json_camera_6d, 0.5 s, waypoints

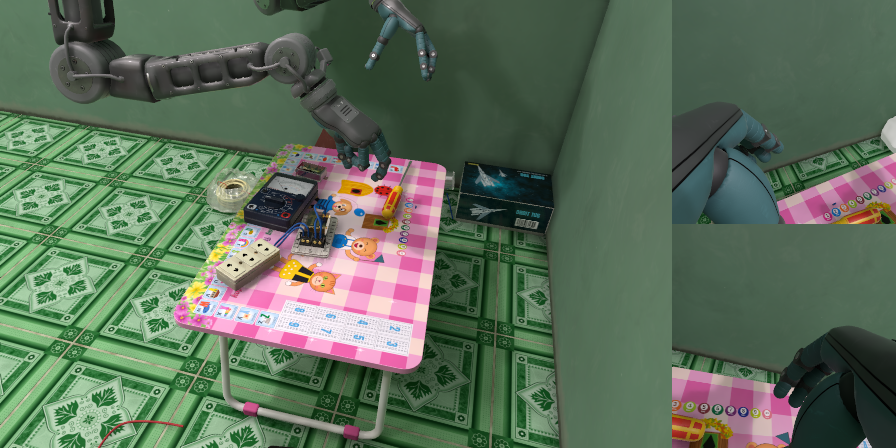R 47 -101 924, 12 72 69, 82 32 -47, 46, tips 15 16 124, 24 77 125, 6 78 125, -10 40 66. L 125 -314 1058, -20 97 13, -94 -23 27, 96, tips 15 12 123, 21 -106 124, 4 -106 125, -13 -107 122. Base. Camera 924, 3 -79 -61
{"right": {"position": [0.047, -0.101, 0.924], "rotation": [0.557, -0.624, 0.549, 0.822, 0.316, -0.475], "gripper": 0.046, "thumb": [0.015, 0.016, 0.124], "index": [0.024, 0.077, 0.125], "middle": [0.006, 0.078, 0.125], "ring": [-0.010, 0.040, 0.066]}, "left": {"position": [0.125, -0.314, 1.058], "rotation": [-0.291, 0.066, -0.955, -0.935, -0.231, 0.269], "gripper": 0.096, "thumb": [0.015, 0.012, 0.123], "index": [0.021, -0.106, 0.124], "middle": [0.004, -0.106, 0.125], "ring": [-0.013, -0.107, 0.122]}, "base": [0.000, 0.000, 0.000]}

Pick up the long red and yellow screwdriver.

{"right": {"position": [0.114, -0.107, 1.025], "rotation": [0.335, -0.609, 0.719, 0.942, 0.219, -0.253], "gripper": 0.046, "thumb": [0.015, 0.016, 0.124], "index": [0.024, 0.078, 0.125], "middle": [0.006, 0.078, 0.125], "ring": [-0.010, 0.040, 0.066]}, "left": {"position": [0.126, -0.314, 1.058], "rotation": [-0.291, 0.064, -0.955, -0.935, -0.231, 0.269], "gripper": 0.096, "thumb": [0.015, 0.012, 0.123], "index": [0.021, -0.106, 0.124], "middle": [0.004, -0.106, 0.125], "ring": [-0.013, -0.107, 0.122]}, "base": [0.000, 0.000, 0.000]}
